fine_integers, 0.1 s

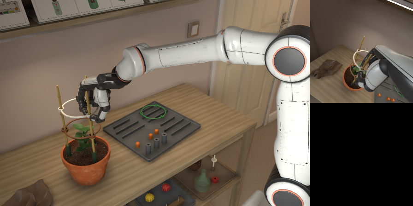R 670 207 298, 6 27 -96, 100 3 7, 5, tips 25 46 154, 26 82 156, 9 64 89, -14 60 79, -31 59 72. Camera -91 653 887, 61 -60 -52, -70 -71 1
67027,20670,29803,-20598,-21435,-3663,539,2457,4639,15430,2555,8235,15639,943,6380,8926,-1417,6034,7947,-3087,5909,7219

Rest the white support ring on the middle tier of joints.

66969,20647,28600,-20624,-21429,-3682,0,2498,5307,15198,2659,7539,15310,945,6340,8947,-1460,6040,7961,-3008,5890,7287
